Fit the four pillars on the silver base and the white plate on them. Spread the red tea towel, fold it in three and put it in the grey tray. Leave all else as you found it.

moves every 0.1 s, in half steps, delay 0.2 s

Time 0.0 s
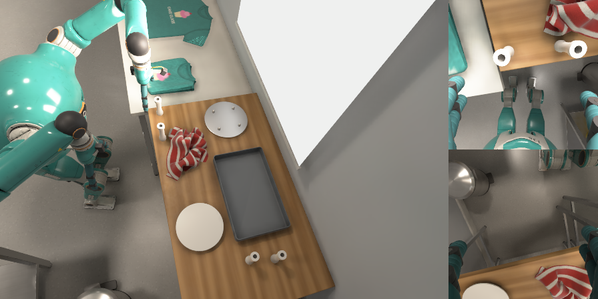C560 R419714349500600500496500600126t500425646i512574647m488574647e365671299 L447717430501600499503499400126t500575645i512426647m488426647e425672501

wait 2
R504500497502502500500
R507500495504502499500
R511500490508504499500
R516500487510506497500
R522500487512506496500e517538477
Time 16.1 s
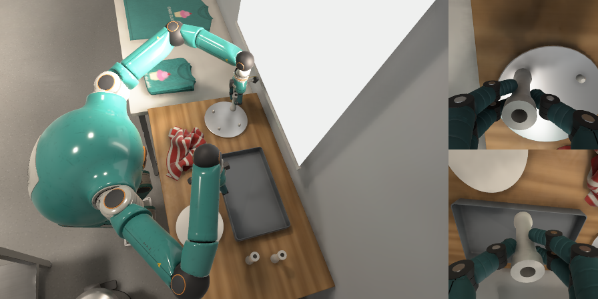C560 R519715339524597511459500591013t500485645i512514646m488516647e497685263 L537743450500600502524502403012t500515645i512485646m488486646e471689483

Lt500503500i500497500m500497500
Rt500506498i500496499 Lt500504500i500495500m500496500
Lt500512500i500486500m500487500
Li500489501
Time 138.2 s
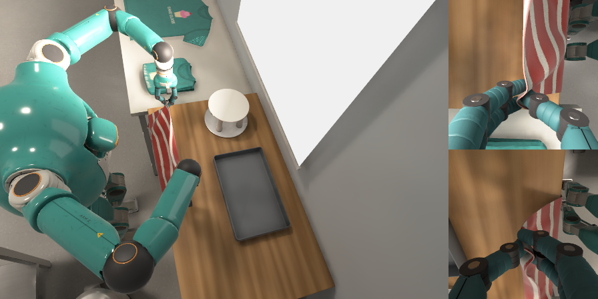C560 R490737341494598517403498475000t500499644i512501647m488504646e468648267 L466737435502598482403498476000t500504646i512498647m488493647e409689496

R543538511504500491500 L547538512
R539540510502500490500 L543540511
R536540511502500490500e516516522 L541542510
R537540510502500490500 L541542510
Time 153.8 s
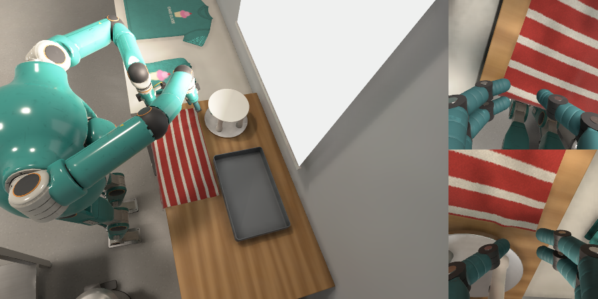C560 R493750442518597517446495584030t500476645i512522646m488523647e464669363 L451748431514599504553496415029t500524645i512477646m488477647e407700495

R491540502500498512500e494534509 L496526507507498507500
R491546502498498510500 L494534507508498510500
R495536503499500504500 L497532505508498510500
R496532501 L497530504
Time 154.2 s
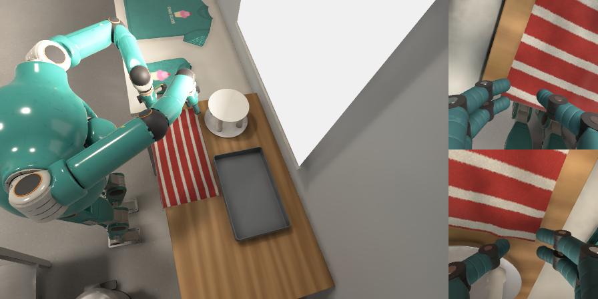C560 R492755442513598517445493583030t500476645i512522646m488523647e464673364 L450752433510599507554501416029t500524645i512477646m488477647e408701494

R500528500 L498526502
R500516500 L498524500
Rt500503500i500497500m500496500 L500522500t500496500i500504500m500504500
R498508498t500503501i500496500m500495500 L500514498t500495500i500505500m500505500
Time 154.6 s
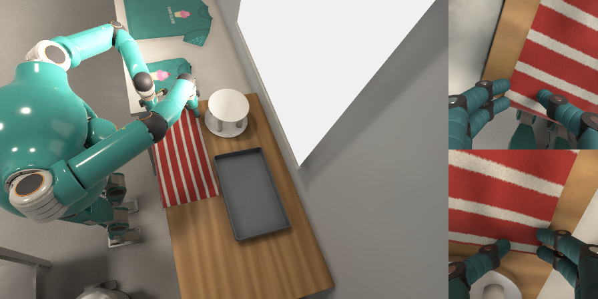C560 R491761442512598517446492584029t500477645i512522646m488523647e462679366 L449758433506599510554505416029t500524645i512477646m488477647e409705492

R499508496t500503501i500496500 L503504496m500505500
R499508496t500503501i500496500m500495500 L500504498t500496500i500505500m500505500
R498508498t500503501i500496500m500495500 L500504498t500496500i500505500m500505500
R496508497t500503501i500496500m500495500 L501504496t500496500i500505500m500505500
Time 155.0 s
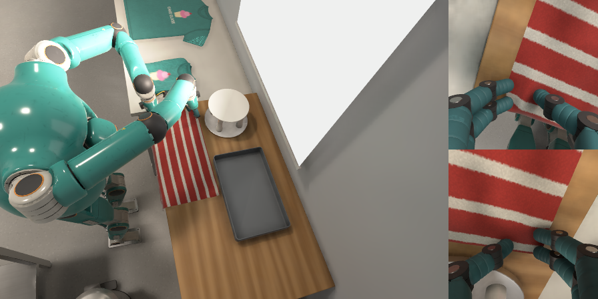C560 R492761442513598517446493584021t500481645i512519646m488518647e463679365 L450760432507599509554504416021t500520645i512482646m488482646e408706492

R497508495t500504501i500496500m500495500 L501504496t500496500i500505500m500505500
R497508495t500504500i500496500m500495500 L501504496t500496500i500505500m500504500
R499508496t500504500i500496500m500495500 L501504496t500496500i500505500m500504500
R499508494t500504501i500496500m500495500 L501504496t500496501i500505500m500504501
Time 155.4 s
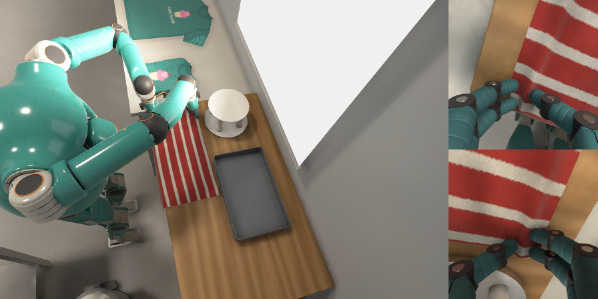C560 R492761441513598517446493584011t500486645i512515646m488513647e464678364 L450760431506599510554505416011t500515645i512487647m488487646e409707491

Ri500496500m500495500 L501504496t500496501i500505500
R500506492t500503501i500495500m500495500 L501504494t500496501i500505500m500504501
Rt500504500i500495500m500495500 L501504494t500495500i500505500m500505500
R501508496t500504500i500495500m500494500 Lt500495500i500505500m500505500
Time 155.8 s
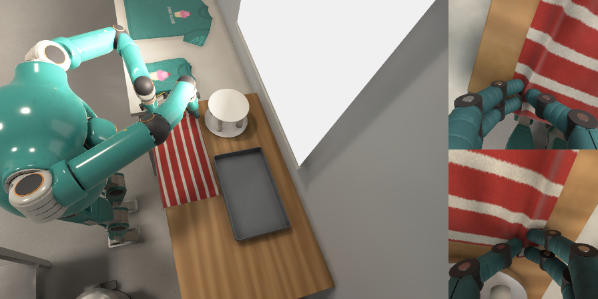C560 R492761440512598517446492584002t500491645i512512646m488507647e465677363 L450760431506599510554505416001t500510646i512493647m488491647e410707491

Rt500505500i500495500m500494499 Lt500494500i500506500m500505500
Rt500501500i500494500 Lt500494497i500506497m500504498
R501506496i500494499m500496498 L500504500t500482490i500515492m500514493
R501498494i500493499 L502494498t500472482i500524486m500523488
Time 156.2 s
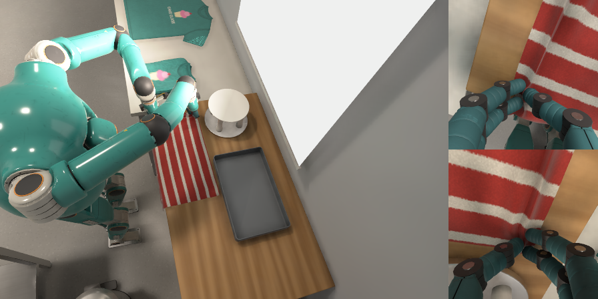C560 R492761439512598517446492584000t500492646i512510647m488506648e465677362 L450759430506599510554505416000t500508647i512495648m488493647e411707490

R502484492i500493499 L503480496t500469480i500526485m500524487
R499470494i500493499 L505470495i500525486m500523488
R497466493t500503499i500497499 L505466497t500470481e516466501
R499472494t500514494i500490495m500489495 L501472494i500519489e516460503
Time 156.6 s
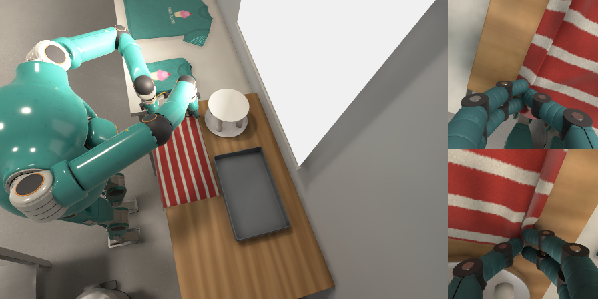C560 R492759438512598517446492584000t500491647i512507648m488505648e466675361 L451757429507599510554505416000t500507646i512499646m488494646e412707490

R499476496t500524487i500482490m500481490 L502476498i500511493e512466502
R498486498t500531480i500476486m500475485 L502488500
R500496498 L500496500
Ri500478487m500475486
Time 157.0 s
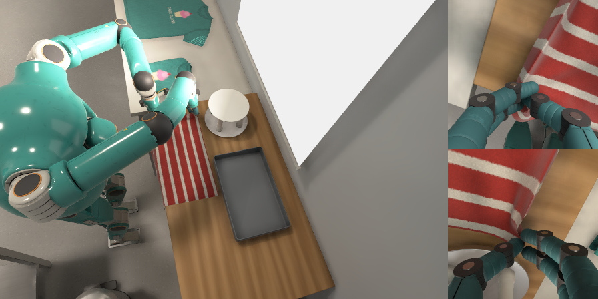C560 R491752437512598517446492584000t500492646i512505647m488505648e468670359 L452751429507599510554505416000t500505645i512508641m488494646e415700490

Ri500482489
hold
hold
hold
hold
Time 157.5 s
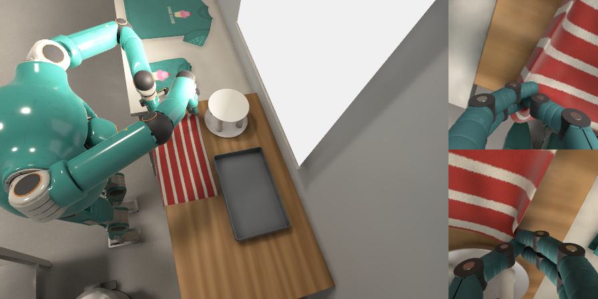C560 R491752437512598517446492584000t500493646i512500645m488504647e468669359 L452751429507599510554505416000t500505645i512508642m488494646e415699490

hold
hold
hold
hold
hold
Rt500528482
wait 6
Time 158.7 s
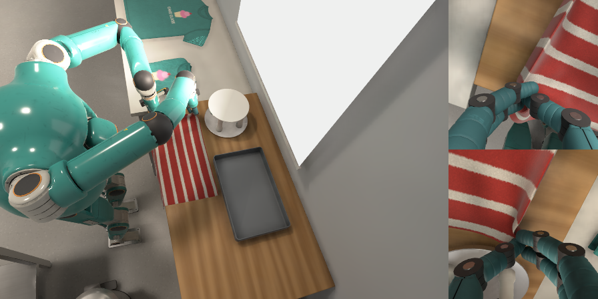C560 R491752437512598517446492584000t500493645i512500645m488504647e468669359 L452751429507599510554505416000t500505645i512508642m488494646e415699490

hold
hold
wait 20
R506480491e504476491 L500480490
R508456479e511458478 L504456480e531466490
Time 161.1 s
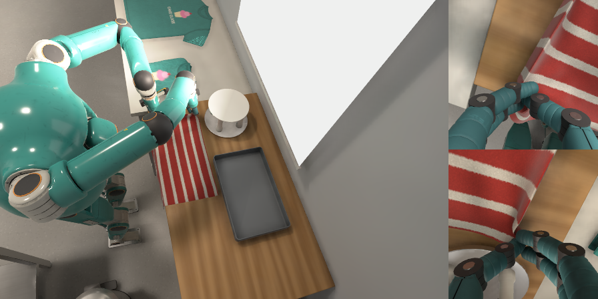C560 R491752437512598517446492584000t500493645i512500645m488504647e468670359 L452751429507599510554505416000t500505645i512508642m488494646e415699490

R512438470e515448466 L508438473e541436488
R512432464e517446458 L506432469e544424484
R515432458e518446453 L508434463e546432475
R516434450e517448446 L511438455e550436465
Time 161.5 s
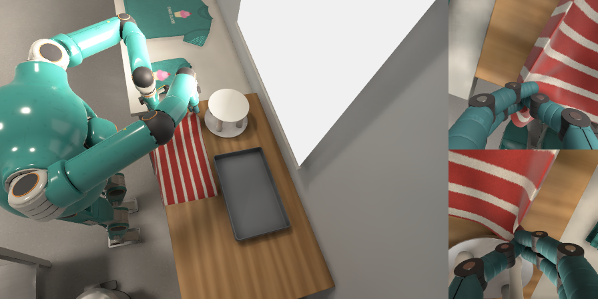C560 R492743433512598517446492584000t500494645i512498644m488504647e470662355 L453741424507599510554505416000t500505645i512508642m488494646e421692489

R519444438e519450437 L516446442e557446452
R523454427e519456428 L518454430e559444441
R526462422e518462424 L520462422e559454432
R527462420e514466423 L520464420
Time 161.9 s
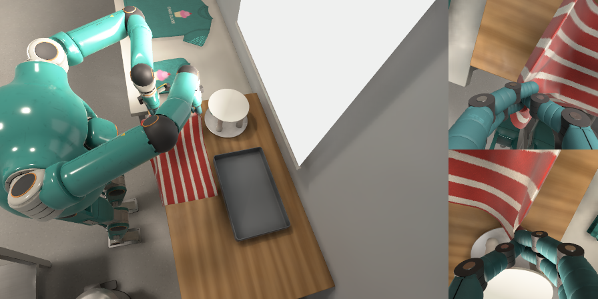C560 R495730421512598517446492584000t500494645i512499644m488504647e474651343 L456728413507599510554505416000t500505645i512508642m488494646e431678482

R524464421e510470422 L520468422e548464426
R525464419e506472422 L520466420e542450425
R525464419e501476423 L520464420500500500500e536458422
R525466419e499480422 L521466418e532474421
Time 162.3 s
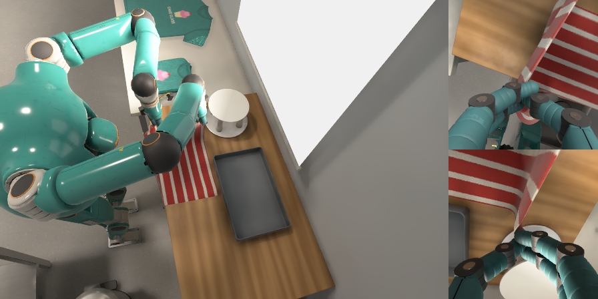C560 R500722404512598517446492584000t500494645i512499644m488504647e477643327 L460720397506599510554505416000t500505645i512508642m488494646e443669467

R525468419e495482423 L523470419
R525476417e495488423 L521476417
R527488416e495496425 L521488417
R527502416e495506425 L523502415
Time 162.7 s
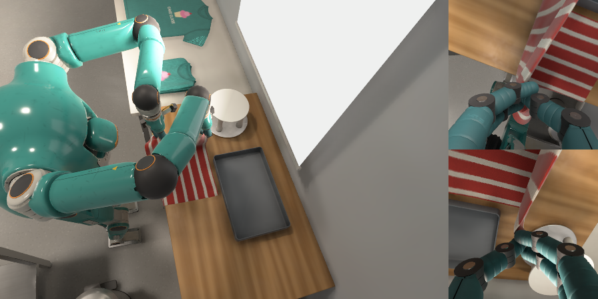C560 R504715387512598517446492584000t500494645i512499644m488504647e476638310 L465713379506599510554505416000t500505645i512508642m488494646e450661450

R528508414e490508427 L524510413
R526514413e490510431 L522516413
R525518415500498498500e487512432 L521518415
R525520415e486516436 L521520415
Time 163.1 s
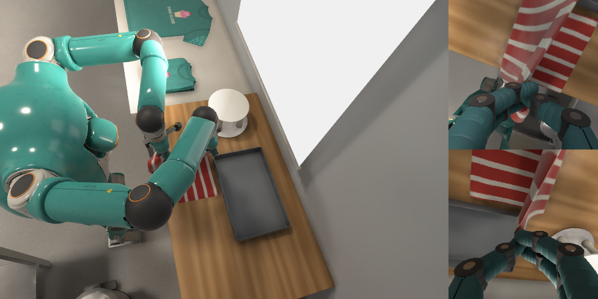C560 R509715368511598517446492584000t500494645i512499644m488504647e475639294 L470713361506599511554506416000t500505645i512508642m488494646e454660431

R527514416e482514437 L521516415
R528518414e481516441 L522518413
R525520415e481516445 L522520413
R525518419 L519520418
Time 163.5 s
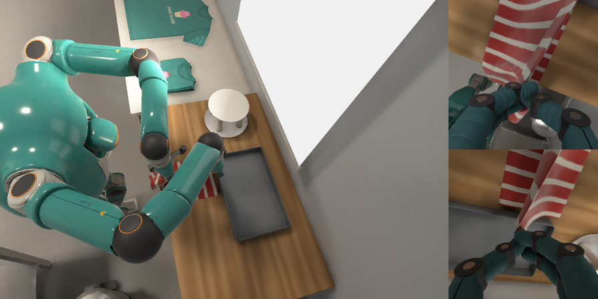C560 R515720348511598517446492583000t500494645i512499644m488504647e470642276 L475718340506599510554506416000t500505645i512508642m488494646e453663407

R521532435 L515532436
R517544458 L509544455
R509552486 L504554482
R503554505 L497556504
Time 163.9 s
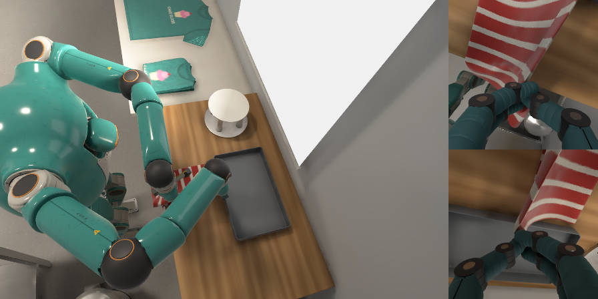C560 R518725335511598517446492583000t500494645i512499644m488504647e468645269 L478723328506599511554506416000t500505645i512508642m488494646e449665393

R498554518 L492556517
R497552524e520512524 L491554523
R496548530 L490548529
R495540536 L487542532
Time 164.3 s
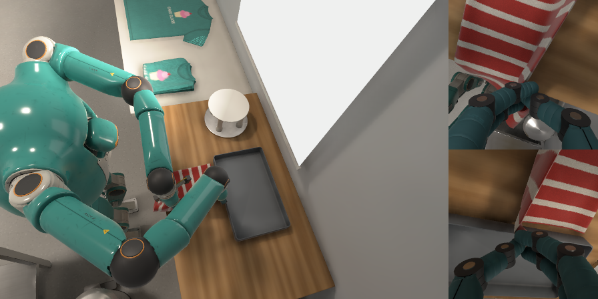C560 R517737336511598517446492583000t500494645i512499644m488504647e470650270 L478734329506599510554505416000t500505645i512508642m488494646e450671393

R492536539 L486538538
R492532541 L486536540
R491528543 L485532542
R493524545 L485526544
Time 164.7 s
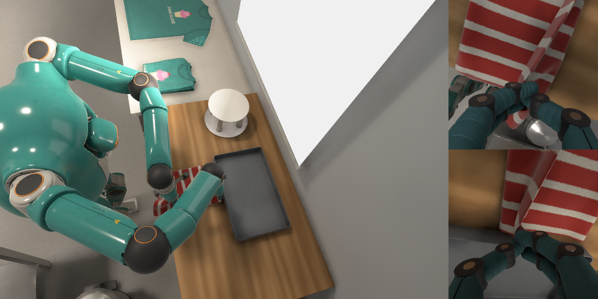C560 R515745343511598517445492583000t500494645i512499644m488504647e474653276 L476743336507599510554505416000t500505645i512508642m488494646e453676401

R493520544 L485522542
R491516543e512504539 L485518542
R491512543e512502539 L485514542
R493508544e510502539 L485512542
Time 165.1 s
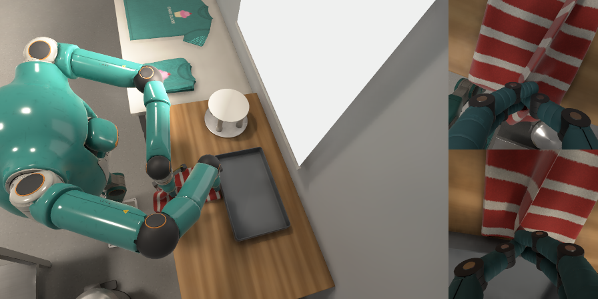C560 R513751354511598517445492583000t500494645i512499644m488504647e479655285 L474749346507599510554505416000t500505645i512508642m488494646e455678413

R492512541500500500500 L485514542
R493506544 L488508540
R492508541 L486510538
R495506536 L487508534
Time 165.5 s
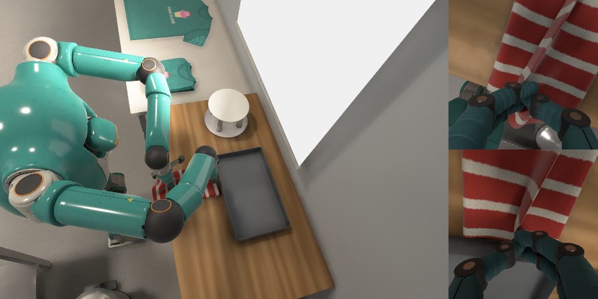C560 R511752362511598517445492583000t500494645i512499644m488504647e481656291 L472750354507599510554505416000t500505645i512508642m488494646e456678420

R498504522 L492506521
hold
hold
hold
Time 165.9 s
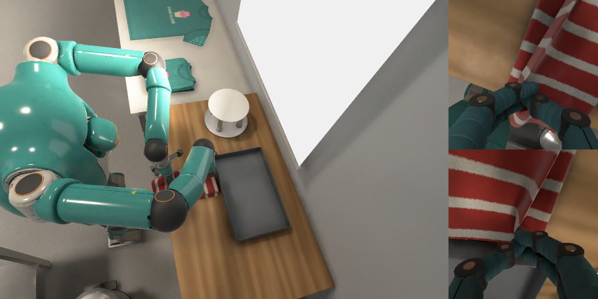C560 R509754368511598517446492583000t500494645i512499644m488504647e482657297 L470751360507599510554505416000t500505645i512508642m488494646e456679427

hold
hold
hold
hold
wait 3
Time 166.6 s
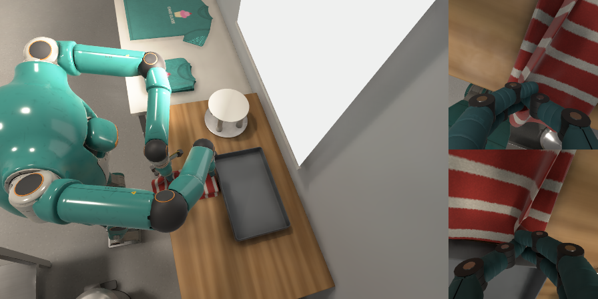C560 R509754368511598517445492583000t500494645i512499644m488504647e482657297 L470752360507599510554505416000t500505645i512508642m488494646e456679427

hold
hold
hold
hold
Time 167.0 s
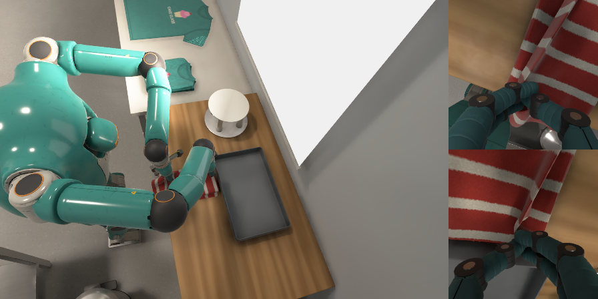C560 R509754368511598517445492583000t500494645i512499644m488504647e482657297 L470752360506599510554505416000t500505645i512508642m488494646e456679427

hold
hold
Rm500480488
Rt500522485i500486492 L500500500
R500502500 L500502502
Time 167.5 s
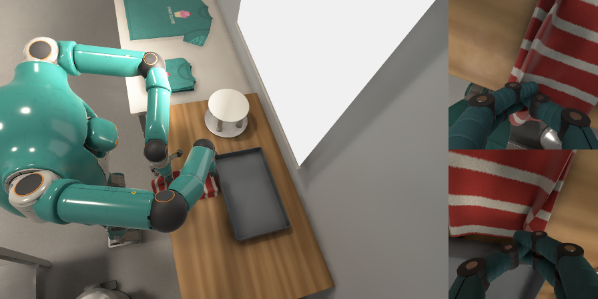C560 R510754368512598517445492583000t500499643i512498643m488499645e482657297 L470752360506599510554505416000t500504645i512508642m488494646e456679427

R499512504t500513493i500493497m500491495 L499512504
R498524508 L498524508
R498528510t500512493i500493497 L498528510
R498524508t500523484i500485491m500480488 L498526508t500473482
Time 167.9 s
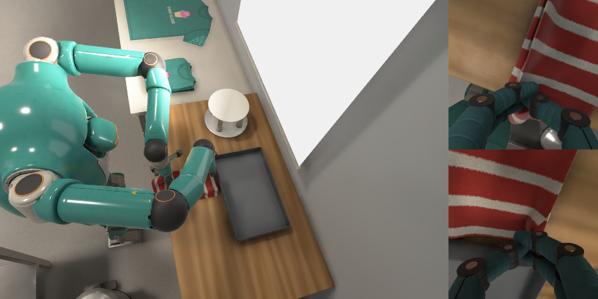C560 R509755368512598517445492583000t500498643i512498644m488500645e482658298 L469753361506599510554505416000t500504645i512508642m488494646e455680427

R496516507t500514490i500493495m500489493 L498516508t500482488i500502497m500515492
R499506506t500494499i500511501m500508499 L499506506t500503497i500484503m500497498
R499498506t500480502i500520503m500518501 L499500506t500519500i500474504m500484500
R499500506t500478503i500525504m500524502 L499500506t500522502i500469506m500481501
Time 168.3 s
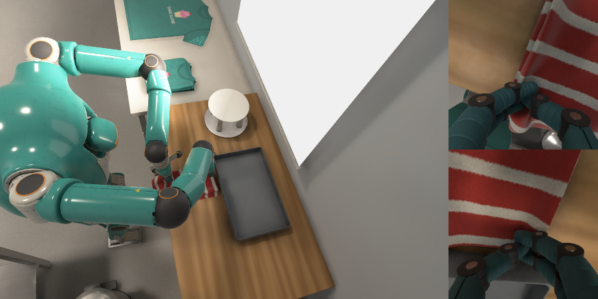C560 R509760370512598517445492583000t500498643i512499643m488500645e483661300 L469758362506599510554505416000t500504645i512507642m488493646e455682429

R499500506t500480503i500521503 L499500506t500525504i500471507m500482502
R497500505 L499500506t500511501m500492500
R497500505 L499500506t500503500m500498500
R499500506 L497500505
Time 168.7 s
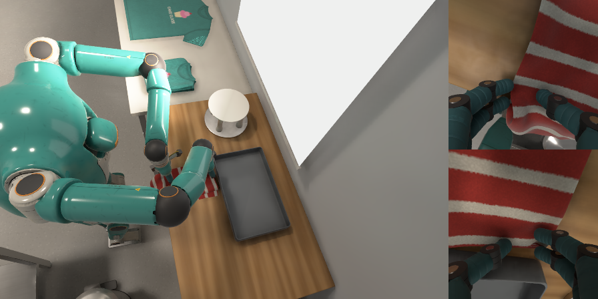C560 R509760371512598517445492583028t500476645i512522647m488522647e483662301 L469758364506599510554505416031t500526646i512479647m488475647e455682430

R499500506e500494510 L497500505
R499500506 L499500506
R499500506 L499500506
R499498506 L499498506
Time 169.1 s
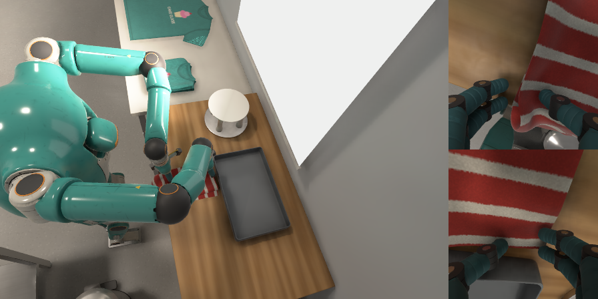C560 R508760373512598517445492583034t500474645i512525647m488525647e483661303 L468758365506599510554505416034t500527645i512475647m488475647e455682432

R499486504 L499486504
R500470502 L500470502
R500458500 L500458500
R498454500 L500456500
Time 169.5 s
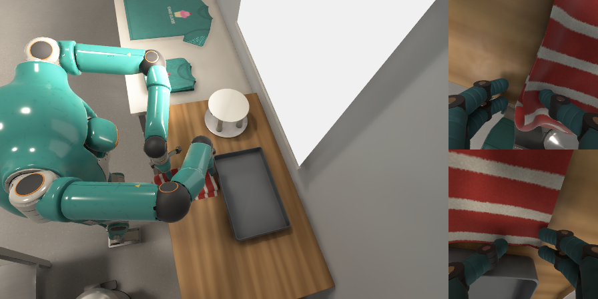C560 R508758374512598517445492583034t500474645i512525647m488525647e483660303 L468756366506599510554505416034t500527645i512475647m488475647e455682433

R500460500 L500460500
R500468500 L502468500
R500482500 L500482500
hold
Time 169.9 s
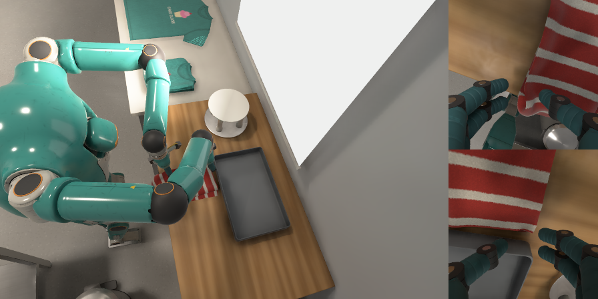C560 R508749374512598517445492583034t500474645i512525647m488525647e482656301 L468747366506599510554505416034t500527645i512475647m488475647e455676433

L500500500
R500500500
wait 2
R493500494503506505500t500493500i500507500m500508500 L500480512
R484498489506512509500t500485500i500515500m500515500 L500458529
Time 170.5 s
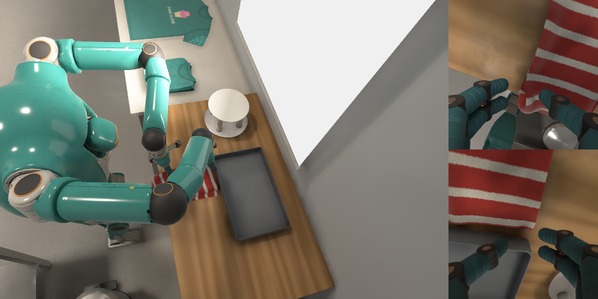C560 R508747374512598517445492583034t500474645i512525647m488525647e482654301 L468745366506599510554505416034t500527645i512475647m488475647e455675434

R473498484509518516500e494496468 L503436546
R466498479512522519500e494498460 L502426560
R462498476514526521500e492502451 L501430574
R460500476516526524500 L501440586
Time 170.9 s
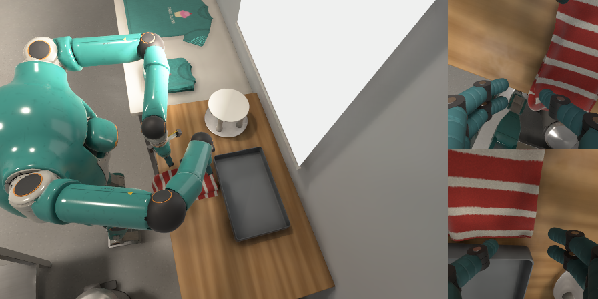C560 R503747371505598522455483588059t500461646i512538647m488537647e481654297 L468735373507599510554505416034t500527645i512475647m488475647e454670440

R460496476516526524500 L503454595
R460498476514526523500 L502472600
R460498476514526523500 L501486604
R460498476516526524500 L503492607
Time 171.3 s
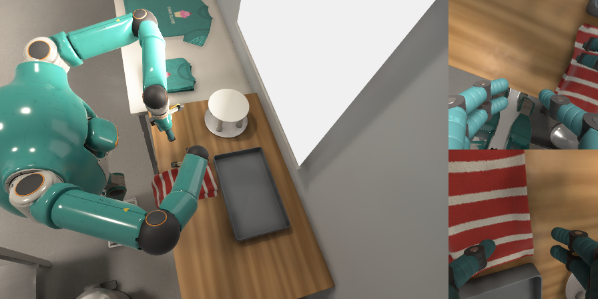C560 R494746366495594533478467592063t500459645i512540646m488539647e479655285 L469723393507599509554504416034t500527645i512475647m488475647e447662457

R460500476516526524500 L504494603
R460498476514526521500e475506450 L503494596
R460498476514526523500e473504452 L501496578
R460498476516526524500 L501498553
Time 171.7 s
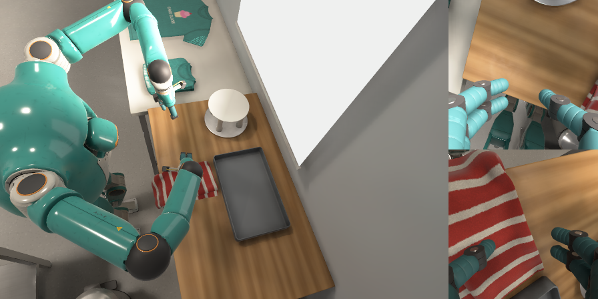C560 R485746361487588545503455589063t500459645i512540646m488539647e475658273 L470721415507599509554504416034t500527645i512475647m488475647e435662476

R459502473516526524500 L501500525
R459500473514526523500
R460498476514526521500
R460500476516526522500 L500500500
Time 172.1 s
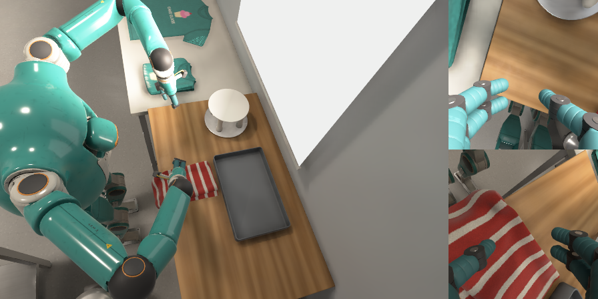C560 R475745355483579559532448579063t500459645i512540646m488539647e466661259 L470721425506599510554505416034t500527645i512475647m488475647e427661483

R460504476516526524500
R460506478516524522500
R457510481521520508500
R458514483524514493500
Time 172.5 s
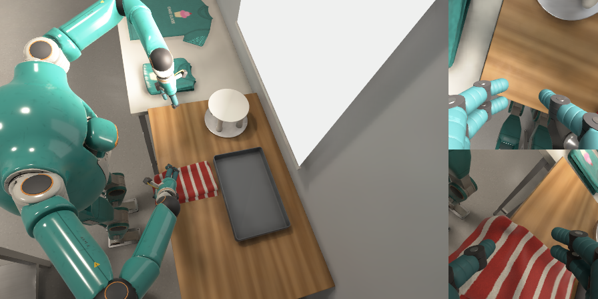C560 R466745350484569571555446564063t500459645i512540646m488539647e457665249 L470721425506599510554505416034t500527645i512475647m488475647e427661483

R468514485521508488500
R478514489515506489500
R481514494513504488500
R481512494515504489500
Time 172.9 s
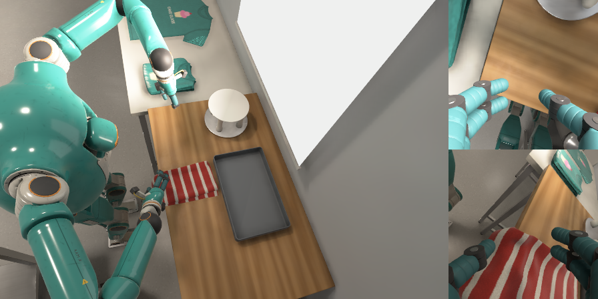C560 R459748348494558581555434551063t500459645i512540646m488539647e448671241 L470720425506599510554505416034t500527645i512475647m488475647e427661483

R481512492515504489500
R481512492512504490500
R483514494512504490500
R483514494512504490500
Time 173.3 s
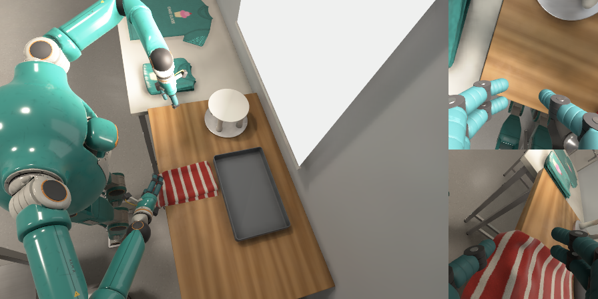C560 R456750346500551586551426544063t500459645i512540646m488539647e442677237 L470721425506599510554505416034t500527645i512475647m488475647e427661483

R483514494512506490500
R483518494515508487500
R481522492518508483500
R484524491516512481500
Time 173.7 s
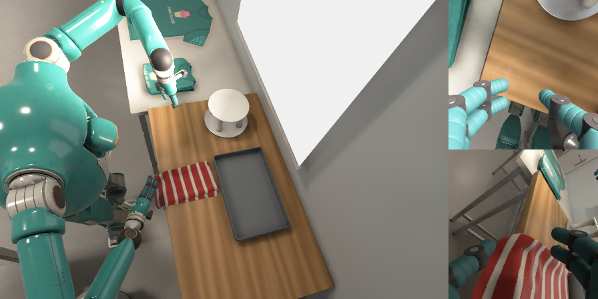C560 R452753345507543590547419535063t500459645i512540646m488539647e431688232 L470721425506599510554505416034t500527645i512475647m488475647e427661483

R487524493510520480500
R488524498506528479500
R492526498505532476500
R494526499503530476500
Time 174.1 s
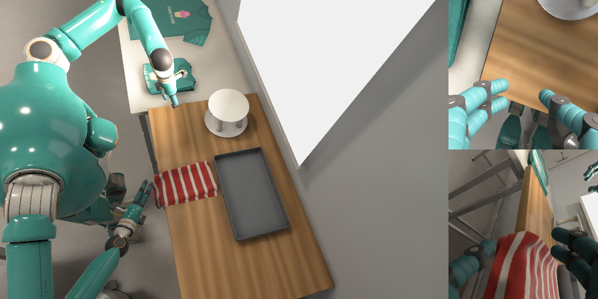C560 R449758344523532592537410522063t500459645i512540646m488539647e410705230 L470721425506599510554505416034t500527645i512475647m488475647e427661483

R496526499503530476500
R498528500503530476500e348572585
R498528500502530478500
R496528501502530478500
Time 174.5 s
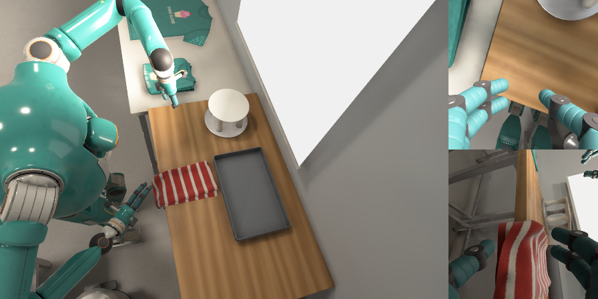C560 R449763344548523585524404512063t500459645i512540646m488539647e381721238 L470721425506599510554505416034t500527645i512475647m488475647e427661483

R498524502502528480500
R500518502503522484500
R500512500502514488500
R500508500501508494500
